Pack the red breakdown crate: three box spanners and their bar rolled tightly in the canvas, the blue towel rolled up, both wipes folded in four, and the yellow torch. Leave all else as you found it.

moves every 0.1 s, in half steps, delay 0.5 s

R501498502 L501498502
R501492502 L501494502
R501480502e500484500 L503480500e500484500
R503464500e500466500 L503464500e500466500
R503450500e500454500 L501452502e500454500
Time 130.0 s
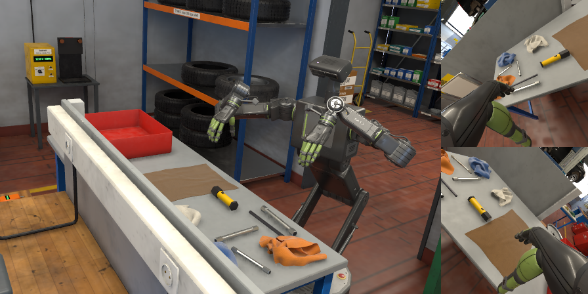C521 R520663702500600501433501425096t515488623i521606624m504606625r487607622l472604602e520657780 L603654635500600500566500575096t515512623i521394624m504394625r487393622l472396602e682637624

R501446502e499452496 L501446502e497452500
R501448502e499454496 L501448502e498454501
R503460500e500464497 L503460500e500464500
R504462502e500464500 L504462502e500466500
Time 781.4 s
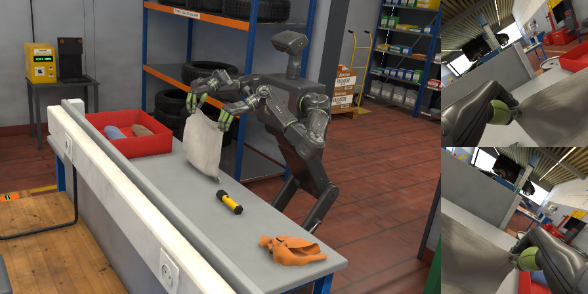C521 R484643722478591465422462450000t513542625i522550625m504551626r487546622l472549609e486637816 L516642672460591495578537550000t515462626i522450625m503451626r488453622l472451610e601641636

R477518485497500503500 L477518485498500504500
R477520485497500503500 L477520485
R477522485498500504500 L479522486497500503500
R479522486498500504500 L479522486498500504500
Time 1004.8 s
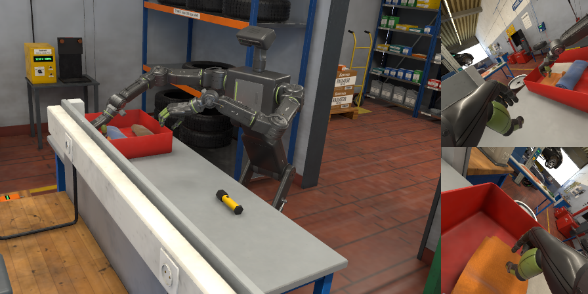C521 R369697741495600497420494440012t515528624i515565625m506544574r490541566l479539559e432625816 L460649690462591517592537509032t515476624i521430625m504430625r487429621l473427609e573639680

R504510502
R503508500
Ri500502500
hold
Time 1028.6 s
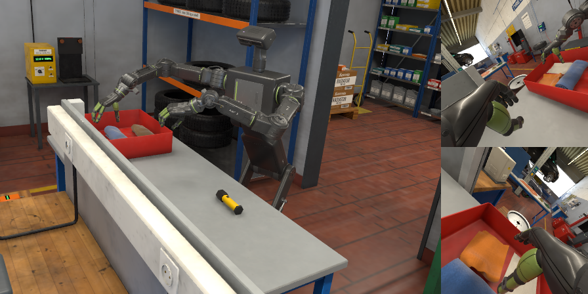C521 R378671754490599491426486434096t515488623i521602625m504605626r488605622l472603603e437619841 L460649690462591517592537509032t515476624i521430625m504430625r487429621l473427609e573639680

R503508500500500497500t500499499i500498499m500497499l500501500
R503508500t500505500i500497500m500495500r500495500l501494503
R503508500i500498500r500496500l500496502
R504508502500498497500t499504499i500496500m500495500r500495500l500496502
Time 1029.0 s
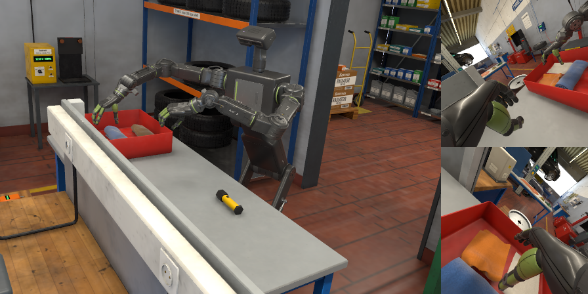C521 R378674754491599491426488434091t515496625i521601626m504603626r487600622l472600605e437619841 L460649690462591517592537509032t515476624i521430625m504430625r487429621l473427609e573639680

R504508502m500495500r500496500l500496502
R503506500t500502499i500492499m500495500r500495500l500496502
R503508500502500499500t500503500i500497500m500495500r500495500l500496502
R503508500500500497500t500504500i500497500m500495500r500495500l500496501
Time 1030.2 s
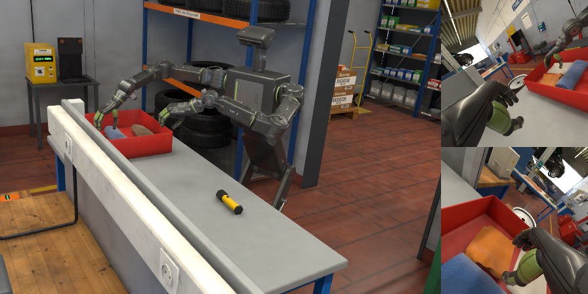C521 R378681754496600491426491433062t515508624i521585626m504585625r488584622l472585609e436620839 L460649690462591517592537509032t515476624i521430625m504430625r487429621l473427609e573639680

R504508499t500504500i500495500m500495500r500495500l500496500
R504508499500498497500t500510500i500495500m500495500r500495500l500495500
R503508500t500504500i500494500m500495500r500496500l500496500
R503506500t500509500i500494500m500495500r500495500l500495500
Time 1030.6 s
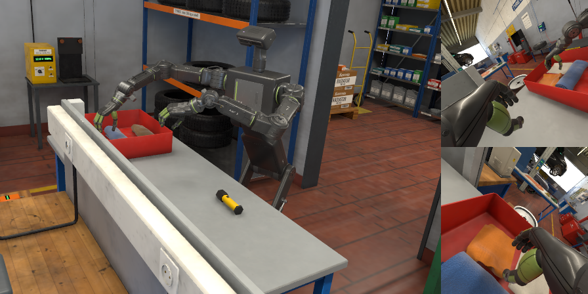C521 R378684754498600492426493433052t515513624i521580626m504579625r488578622l472580609e436621838 L460649690462591517592537509032t515476624i521430625m504430625r487429621l473427609e573639680

R503508500502500499500t500504500i500494500m500495500r500496500l501495500e500494490
R503508500500500497500t500504500i500494500m500495500r500495500l501495500
R503506500t500505500i500495500m500495500r500496500l500496500
R504508502500500497500i500494500m500495500r500495500l500495500
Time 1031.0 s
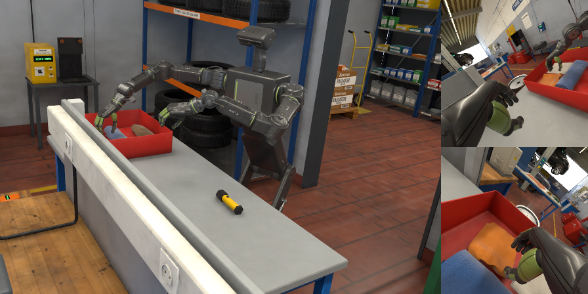C521 R378686754500600492426494433038t515520625i521574626m504573625r488572622l472574609e435621837 L460649690462591517592537509032t515476624i521430625m504430625r487429621l473427609e573639680

R503508500t500505500m500495500r500496500l500496500
R503508500t500505500i500494500m500495500r500495500l500495500
R503508500502500499500t500505500m500495500r500496500l500496500
R503508500500500497500t500505500i500494500m500495500r500495500l500495500
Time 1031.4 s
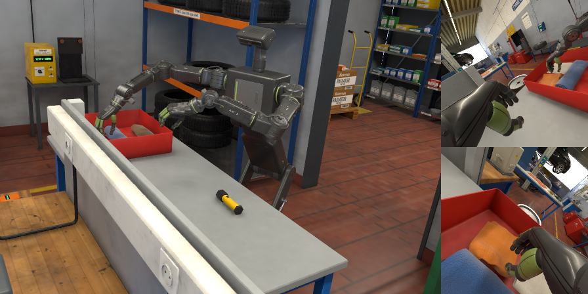C521 R378688754501600492426495433027t515525625i521566626m504567625r488567622l473569609e435621836 L460649690462591517592537509032t515476624i521430625m504430625r487429621l473427609e573639680

R504508502t500505500i500494500m500495500r500495500l500495500
R504506502t500505500i500494500m500495500r500495500l500495500
R505506503502500499500t500505500i500494500m500495500r500494500l500494500
R507508505t500505500m500495500r500495500
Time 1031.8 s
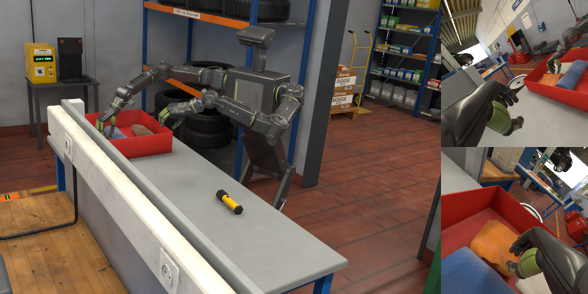C521 R378691754503600492426497433014t515531625i521560626m504561625r488561622l472563609e435621835 L460649690462591517592537509032t515476624i521430625m504430625r487429621l473427609e573639680

R508508504502500499500t500505500
R509508505502500499500t500505498i500496498m500498499
R509508505t501511496i500494497m500497498
R508508506502500499500t501511496i500493497
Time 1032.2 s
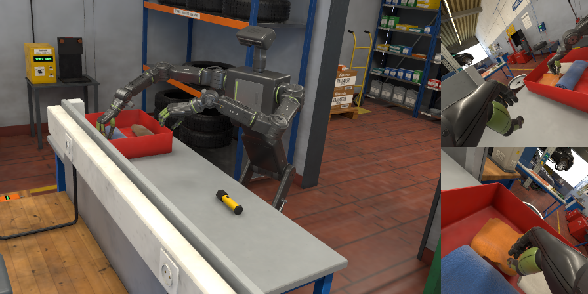C521 R378693754504600492426498433002t515537625i521554626m504555626r488555622l472557609e435622834 L460649690462591517592537509032t515476624i521430625m504430625r487429621l473427609e573639680

R509508505t500504499i500497499m500499500
R508508504500500497500i499495499r500496500l500496500
R508508504t501510496i498491497m500498499l500495500
R508508504502500499500t502518493i498486495m500495498
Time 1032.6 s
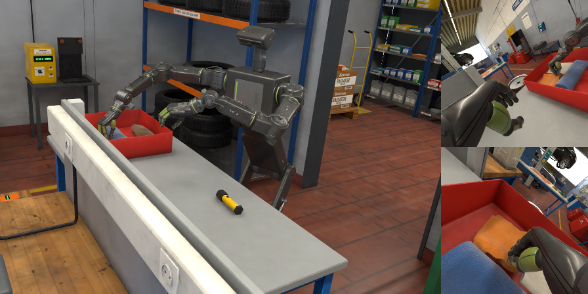C521 R380696755505600494426500432000t515541624i521551626m504550625r488551622l472553609e435622834 L460649690462591517592537509032t515476624i521430625m504430625r487429621l473427609e573639680

R507508505503500497500t503521491i498486494m500495497
R507506505i499486494
R507506502502500499500
R505506503502500499500t504519492m501496498
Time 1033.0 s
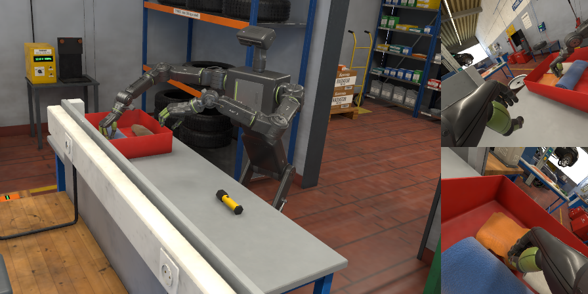C521 R381698756507600494426501433000t515542624i521551626m504550625r488550622l472552610e435623835 L460649690462591517592537509032t515476624i521430625m504430625r487429621l473427609e573639680

R505508503502500499500
R505508503502500499500
R507504502
Rm500495498
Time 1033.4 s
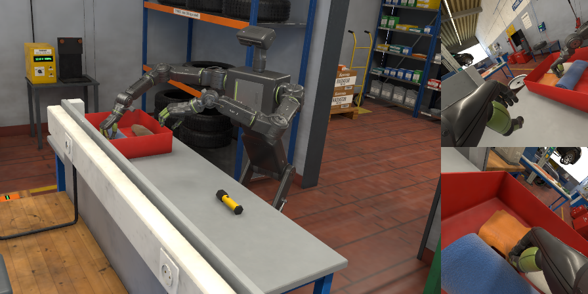C521 R382700757508600496426503432000t514544623i521550626m504549624r488547622l472549609e435624834 L460649690462591517592537509032t515476624i521430625m504430625r487429621l473427609e573639680

hold
hold
Rt503517492
hold
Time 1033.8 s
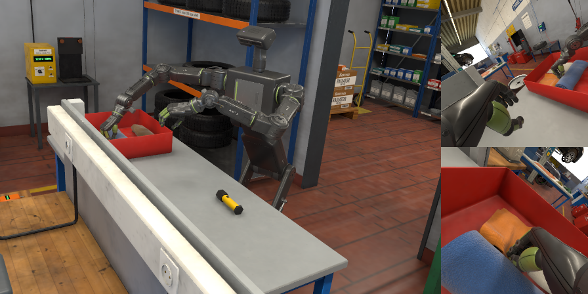C521 R382702757510599497426505432000t515546623i524549625m504549624r488547622l472548609e435624834 L460649690462591517592537509032t515476624i521430625m504430625r487429621l473427609e573639680

hold
R501488502
R500478500500500503500
R500470497498500504500m501495498
R500466497497500503500
R499464498497500505500t502511495i496491496m501498498r500502500l500503500
R498466501t501500500i497500499m501503500r500506500l499506500
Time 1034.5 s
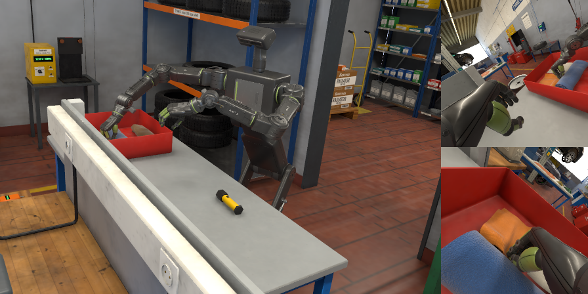C521 R382702757510599497426505432000t514546623i524549625m503548624r488547622l472548609e435624834 L460649690462591517592537509032t515476624i521430625m504430625r487429621l473427609e573639680

R500464503497500505500t501489502i498508501m500510501r500509500l500510500
R500462503498500507500t501491501m500507500r500509500l500506500
R498460504498500507500t501488501i500510501m500510501r500507499l500508500
R498458504498500507500t500494501i499505500m500504500r500506500l500506500
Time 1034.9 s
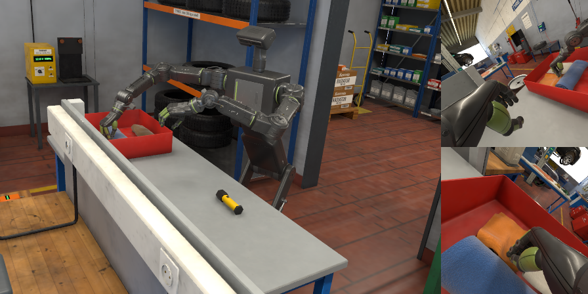C521 R381696757507600495426502432000t514546623i524549625m503548625r488547622l472549609e435623836 L460649690462591517592537509032t515476624i521430625m504430625r487429621l473427609e573639680

R499460506498500507500t500493500i499507499m500507500r500508500l500508500
R501460504498500507500l501506500
R499460506499500508500t500494500i500507500m500506500r500507500l501507500e505490509
R499460506499500508500i500505500m500504500e503488507
